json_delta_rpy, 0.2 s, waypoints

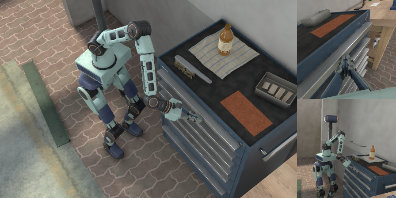R 702 -15 1013, 72 45 -53, 52 -85 -1, 0. Camera 1181 -871 2607, -40 42 -82, 79 61 -7

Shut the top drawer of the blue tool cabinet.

{"arm": {"position": {"x": -18.8, "y": -38.8, "z": 20.2}, "rotation": {"roll": -0.1, "pitch": -0.2, "yaw": 0.8}, "grip": 0.33}}
